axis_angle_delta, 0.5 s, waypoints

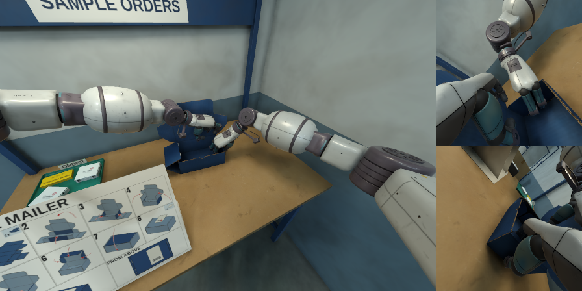R 816 20 29, 31 13 -94, -35 94 1, 3, tips 22 50 151, 30 73 153, 6 74 153. L 844 85 113, 34 -9 -94, -43 87 -24, 27, tips 24 -25 133, 25 -91 135, 8 -55 93. Base. Head 3 40. Camera 225 4 567, 77 4 -64, 5 -100 0

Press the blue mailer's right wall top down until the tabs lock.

right position: 0.0 0.0 -0.4; rotation: -0.54 -0.72 0.43 0.2; gripper: 0.0; thumb: 0.7 2.4 -1.0; index: -0.1 -1.6 -0.6; middle: 0.0 -0.8 -0.4
left position: 0.4 -0.9 -1.7; rotation: -0.10 -0.98 -0.15 0.1; gripper: 2.7; thumb: 0.0 0.0 0.0; index: 0.0 0.0 0.0; middle: 0.0 0.0 0.0
base: 0.0 0.0 0.0
